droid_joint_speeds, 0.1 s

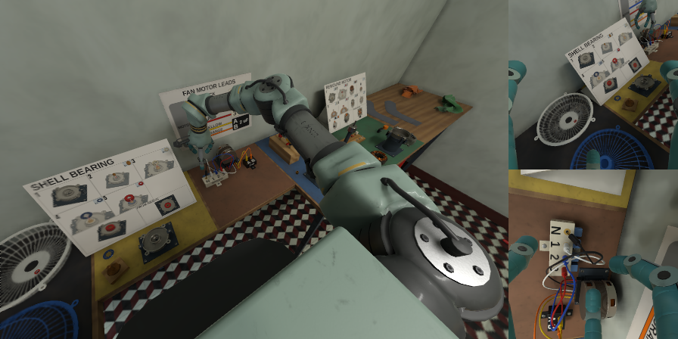R joints 96 18 -118 60 -95 67 -138, 682 -146 171, 24 8 -97, 92 -35 19, 68, tips 0 -71 147, 24 14 147, -24 14 147. L joints -31 45 79 110 -89 101 -152, 283 510 375, 80 -54 -25, -50 -84 21, 142, tips 0 82 147, 71 -41 147, -71 -41 147. Torso joints 442. Base. Head -33 48. Camera 91 -41 674, 57 -37 -74, -54 -84 0

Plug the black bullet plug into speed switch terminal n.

[-0.09, -0.10, 0.04, -0.33, 0.08, 0.04, -0.25, 0.51, 0.000, 0.000, 0.000, 0.000, 0.000, 0.000, 0.000, 0.000, 0.000, 0.00, 0.00, 0.00, 0.00, 0.00, 0.00, 0.00, 0.00, 0.000, 0.000, 0.000, 0.000, 0.000, 0.000, 0.000, 0.000, 0.000, 0.000, 0.000, 0.000, 0.00, 0.00, 0.00]
